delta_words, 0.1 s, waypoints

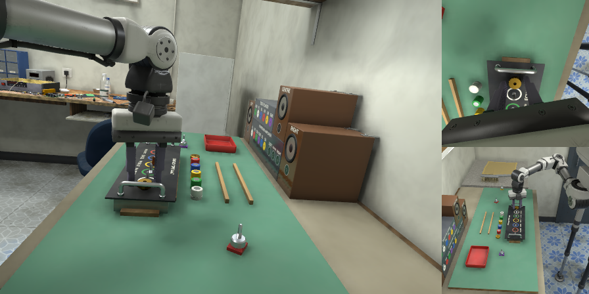R -115 204 454, 0 100 -1, -92 -1 -40, 35. Base. Camera 272, 3 27 96, 99 -12 0

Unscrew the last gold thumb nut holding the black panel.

R down 4 tipaway 0 B499500500
